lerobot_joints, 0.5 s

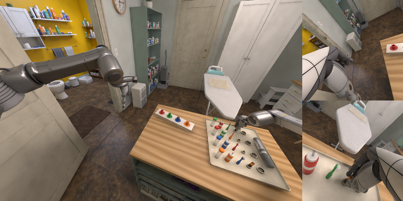R joints 28 80 -44 62 -112 37 -143, 601 -711 54, 3 -2 -100, 79 -61 4, 8, tips 16 36 135, 26 59 136, 7 62 136, -11 43 71. L joints 89 53 -65 100 -113 84 -114, 639 92 337, 0 0 -100, -100 0 0, 104, tips 9 10 133, 25 -112 135, 6 -113 135, -11 -113 131. Torso joints 786. Base. Camera 144 -10 662, 82 -7 -57, -8 -100 0
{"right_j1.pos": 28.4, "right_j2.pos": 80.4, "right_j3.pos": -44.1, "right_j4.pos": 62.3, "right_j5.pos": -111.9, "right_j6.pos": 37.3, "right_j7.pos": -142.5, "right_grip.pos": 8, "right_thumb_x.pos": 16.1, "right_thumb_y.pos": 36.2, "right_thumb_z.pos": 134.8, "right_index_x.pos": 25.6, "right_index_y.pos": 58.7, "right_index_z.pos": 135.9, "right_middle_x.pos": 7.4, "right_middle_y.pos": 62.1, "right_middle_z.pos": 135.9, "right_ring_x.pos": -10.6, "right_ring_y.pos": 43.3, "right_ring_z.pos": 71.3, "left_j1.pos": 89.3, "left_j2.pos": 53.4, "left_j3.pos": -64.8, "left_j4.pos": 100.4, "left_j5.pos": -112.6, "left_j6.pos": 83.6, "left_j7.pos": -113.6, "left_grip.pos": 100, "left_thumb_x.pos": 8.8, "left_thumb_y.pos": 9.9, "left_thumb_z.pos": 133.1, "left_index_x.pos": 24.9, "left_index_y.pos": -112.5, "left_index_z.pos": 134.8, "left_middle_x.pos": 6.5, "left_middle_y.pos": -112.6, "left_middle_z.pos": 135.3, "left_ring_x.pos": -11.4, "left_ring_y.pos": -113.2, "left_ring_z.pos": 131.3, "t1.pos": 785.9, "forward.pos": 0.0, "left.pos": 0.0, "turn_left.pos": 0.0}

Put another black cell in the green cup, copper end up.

{"right_j1.pos": 31.3, "right_j2.pos": 85.7, "right_j3.pos": -43.2, "right_j4.pos": 68.9, "right_j5.pos": -110.8, "right_j6.pos": 43.4, "right_j7.pos": -140.4, "right_grip.pos": 0, "right_thumb_x.pos": 17.1, "right_thumb_y.pos": 46.8, "right_thumb_z.pos": 132.2, "right_index_x.pos": 24.5, "right_index_y.pos": 55.9, "right_index_z.pos": 134.1, "right_middle_x.pos": 6.6, "right_middle_y.pos": 55.4, "right_middle_z.pos": 133.2, "right_ring_x.pos": -10.6, "right_ring_y.pos": 43.4, "right_ring_z.pos": 67.3, "left_j1.pos": 89.2, "left_j2.pos": 53.4, "left_j3.pos": -64.8, "left_j4.pos": 100.4, "left_j5.pos": -112.6, "left_j6.pos": 83.6, "left_j7.pos": -113.7, "left_grip.pos": 100, "left_thumb_x.pos": 8.8, "left_thumb_y.pos": 9.9, "left_thumb_z.pos": 133.1, "left_index_x.pos": 24.9, "left_index_y.pos": -112.5, "left_index_z.pos": 134.8, "left_middle_x.pos": 6.5, "left_middle_y.pos": -112.6, "left_middle_z.pos": 135.3, "left_ring_x.pos": -11.4, "left_ring_y.pos": -113.2, "left_ring_z.pos": 131.3, "t1.pos": 785.9, "forward.pos": 0.1, "left.pos": -0.1, "turn_left.pos": 0.0}
